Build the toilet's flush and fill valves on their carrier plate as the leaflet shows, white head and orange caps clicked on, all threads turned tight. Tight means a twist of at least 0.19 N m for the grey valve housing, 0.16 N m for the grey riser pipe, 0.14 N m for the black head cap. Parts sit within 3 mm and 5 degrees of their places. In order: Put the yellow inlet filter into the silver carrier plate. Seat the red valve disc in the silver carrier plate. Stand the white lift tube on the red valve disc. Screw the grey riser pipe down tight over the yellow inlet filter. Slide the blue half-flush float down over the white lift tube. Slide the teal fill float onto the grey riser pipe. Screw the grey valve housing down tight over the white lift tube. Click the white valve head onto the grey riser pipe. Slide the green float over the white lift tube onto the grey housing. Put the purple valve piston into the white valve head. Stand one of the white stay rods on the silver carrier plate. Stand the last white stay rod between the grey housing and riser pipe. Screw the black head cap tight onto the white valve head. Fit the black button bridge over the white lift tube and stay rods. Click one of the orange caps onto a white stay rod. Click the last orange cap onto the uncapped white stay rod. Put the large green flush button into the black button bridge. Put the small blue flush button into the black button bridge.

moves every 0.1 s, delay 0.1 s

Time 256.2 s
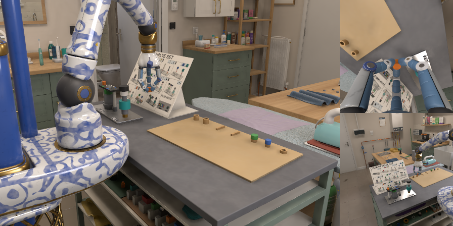C518 R478583579501600500408501540010t500489645i511507645m487508646e451483510

R451484545501496501500
R451484545501496501500
R451485545501496501500
R451487545501496501500
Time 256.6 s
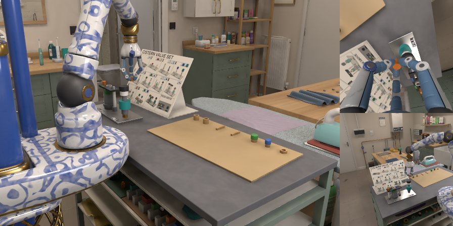C518 R458576599500600500406500534010t500489645i511507645m487507646e448486521

R452492544501497500500
R458506539501498500500
R465520532
R480526519501499501500
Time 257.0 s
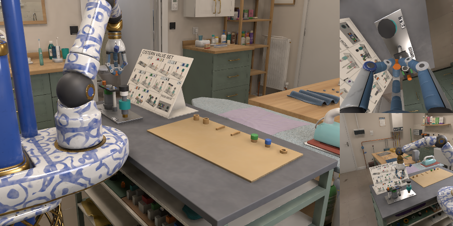C518 R439576617501600499405501530010t500489645i511507645m487507646e445494536

R492525508
R499517502
R501510500
hold
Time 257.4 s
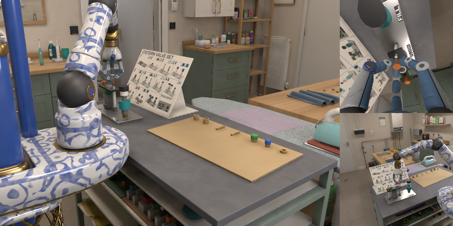C518 R436585621500600500405500530010t500489645i511507645m487507646e444500543

hold
hold
R500500500
Rt499518489i474488481m528485479
hold
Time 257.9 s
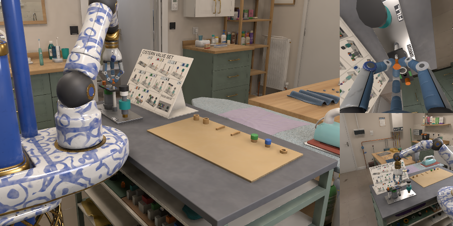C518 R436585621500600500405500530010t500489645i511507645m487507646e444500543

hold
hold
R500501500
R501503499500500501500
R501505499500500502500
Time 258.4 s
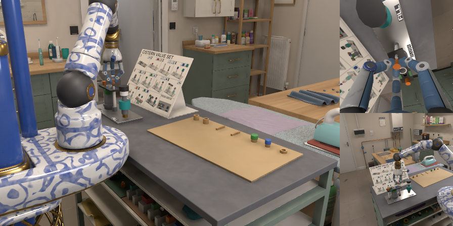C518 R436586621500600500405500530010t500489645i511507645m487507646e444500543

R501505499
R501505499501500502500
R501505499
R501505499
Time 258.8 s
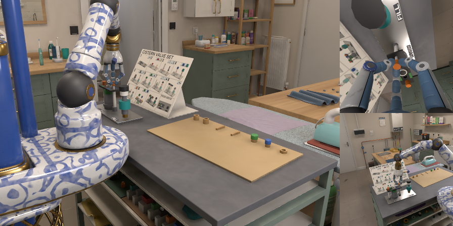C518 R436588621497600501405497530010t500489645i511507645m487507646e445500543

R500505499
R500505500
R501504500
R500504500t499518489m529486478
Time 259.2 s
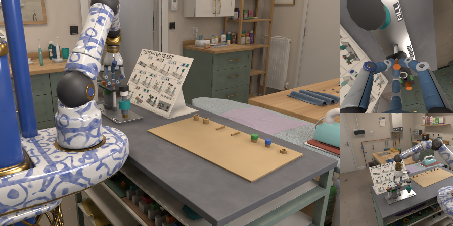C518 R436590621497600501405496530010t500489645i511507645m487507646e446500543

R500504500
R500505500
R500505500
R500505500
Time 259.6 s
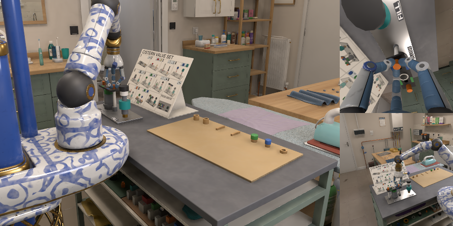C518 R436592621497600501405496530010t500489645i511507645m487508646e446501543

R500500500
hold
R500500500
Rt499518490i475488482
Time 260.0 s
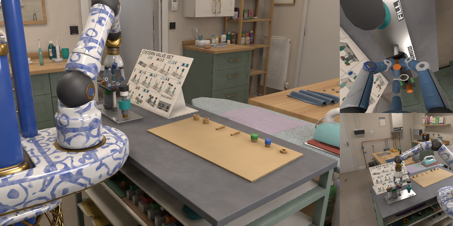C518 R436592621497600501405496530010t500489645i511507645m487508646e446501544

Rt499518490
Rt499517490
Rt499518489
Rt499518489
R500502500t499518490
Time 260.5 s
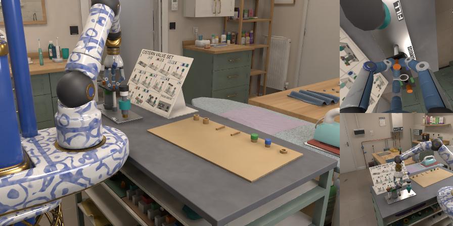C518 R436592621497600501405496530010t500489645i511507645m487508646e446501543

R500503500t499518490
R500504499t499518490
R500506500t499517490
R501507500t499517490
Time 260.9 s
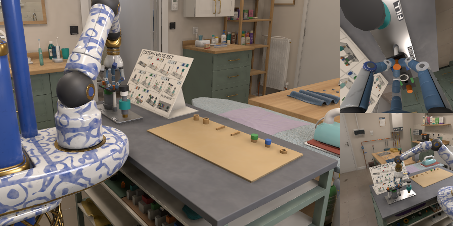C518 R436593621497600502405496530010t500489645i511507645m487508646e446501544

Rt499517490i475488483
Rt499517490
Rt499517490
Rt498517490
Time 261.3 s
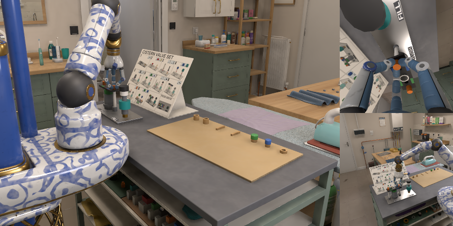C518 R436593621497600502405496530010t500489645i511507645m487508645e446501544

Rt499516490i476489484m528486479
R500504500499501500500t499508496i488494494m515493492
R500501500t500499500i499500500m501500500
R500500500500502500500i501500500m499500500
R500500500500502500500t500499500i501501500m499501500
Rt500498500i501501500m499501500
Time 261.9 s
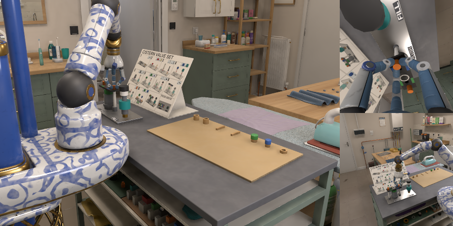C518 R436593621497600501405497532014t500487645i513508646m485509646e446501543

Rt500497500i502501500m498501500
Rt500496500i503502500m498501500
Rt500498500
Rt500497500i502501500
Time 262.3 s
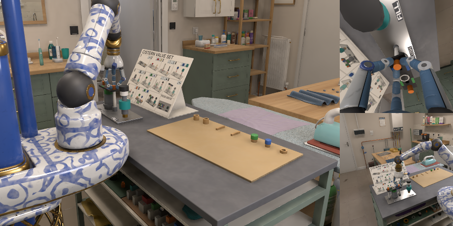C518 R436593621497600501405497532020t500484645i515510646m483510646e446501544

Rt500497501
R500493500t500491501i506503501m495503501
R500483499t500492501i507503501
R507470495
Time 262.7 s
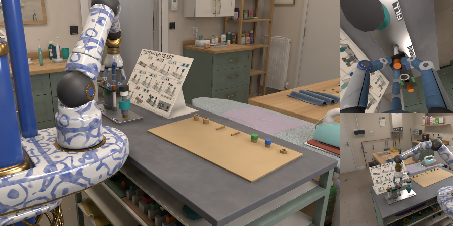C518 R436591621497600501405497532029t500478646i518512646m481511646e446501543

R517461490500501500500
R532466482500503500500t500499500
R545480474499505500500
R553495469499507500500
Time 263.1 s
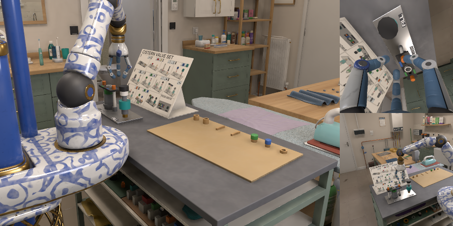C518 R446577615497600502406496535036t500474647i523513647m478513647e447495536

R556506468499508500500
R557511468499509499500
R556512468499510499500
R555512468499511499500
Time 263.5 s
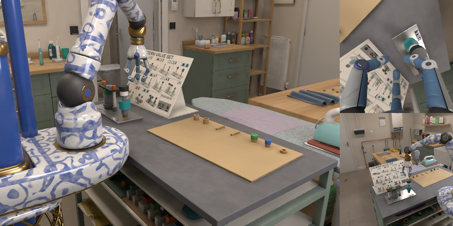C518 R471580599497600502412497548037t500474647i523513647m478513647e454489523

R556513468499512499500
R556513468499513500500
R556512468499513500500
R556512468499513499500
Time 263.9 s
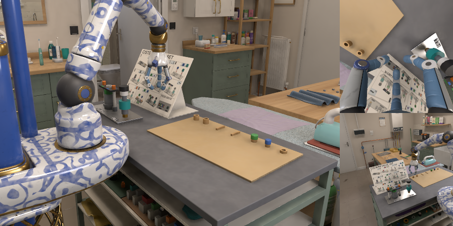C518 R491585586497600501421497561037t500474647i523513647m478513647e459489519

R555512468499513499500
R556512468499514499500
R556513467499514499500
R555512468500513499500
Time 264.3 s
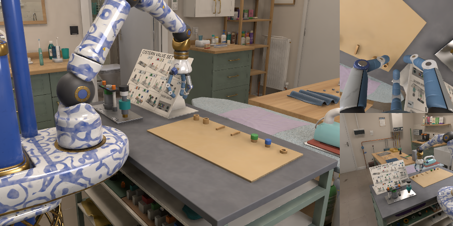C518 R514590572498600500435498576037t500474647i523513647m478513647e467491516

R556512468500513499500
R556512468499513499500
R556513468499513499500
R555513468500512498500
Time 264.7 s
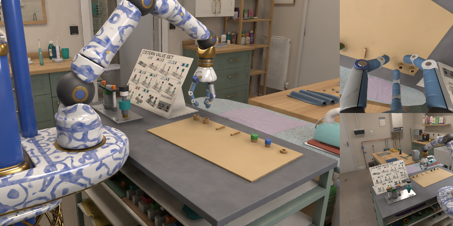C518 R537596558498600500450499587037t500474647i523513647m478513647e478497514

R556512467500511498500
R556512468500510499500
R556513468500510499500
R552513470500508499500
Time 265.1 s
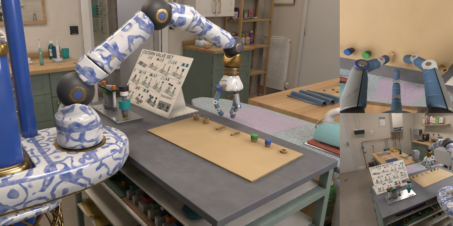C518 R561601543499600500464500593037t500474647i523513647m478513647e491507511

R546512473500507499500
R536511479500505498500
R525511486
R513509493500501499500
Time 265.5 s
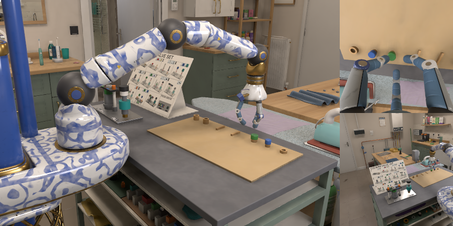C518 R578606532499600500473500596037t500474647i523513647m478513647e502522507

R505508498
R501505500
hold
hold
